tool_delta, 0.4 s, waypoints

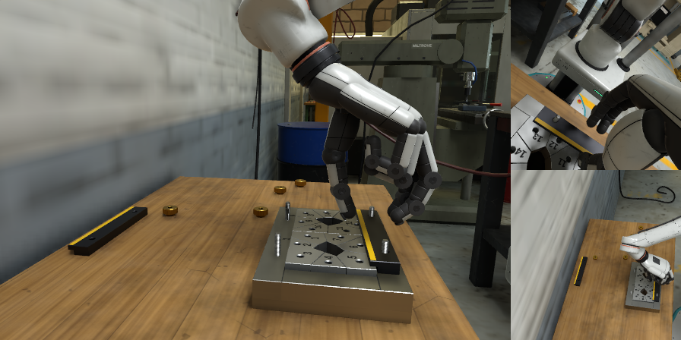R 162 157 519, 0 100 -4, 99 -1 -16, 43, tips 22 34 177, 33 98 178, 9 99 178, -15 59 84, -31 57 76. Base. Camera 243, 0 20 98, 100 -1 0

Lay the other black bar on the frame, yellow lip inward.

R511448489498502453503t500498500i500502500m500501500r500498508l500499504
